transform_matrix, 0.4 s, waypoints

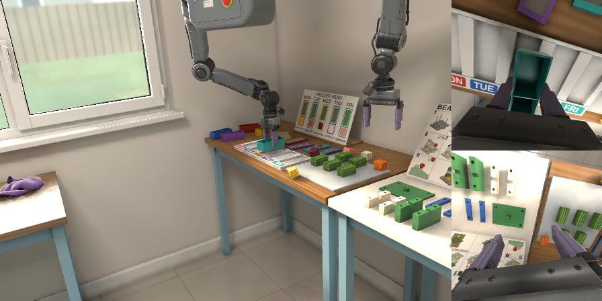R 133 -525 1041, 0 0 -100, 0 100 0, 94. L 248 47 873, -1 4 -100, -26 -96 -4, 51. Base. Camera -1149 -1015 1400, 68 67 -30, 68 -73 -9
right matrix: -1.000 0.000 0.000 0.133 0.000 1.000 -0.001 -0.525 0.000 -0.001 -1.000 1.041; gripper: 0.094
left matrix: 0.965 -0.264 -0.007 0.248 -0.263 -0.964 0.039 0.047 -0.017 -0.036 -0.999 0.873; gripper: 0.051
base: 0.000 0.000 0.000

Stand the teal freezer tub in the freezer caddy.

right matrix: -1.000 0.000 0.000 0.133 0.000 1.000 0.000 -0.525 0.000 0.000 -1.000 1.041
left matrix: 0.948 -0.318 -0.012 0.225 -0.317 -0.947 0.055 -0.058 -0.029 -0.048 -0.998 0.871; gripper: 0.047
base: 0.000 0.000 -0.001
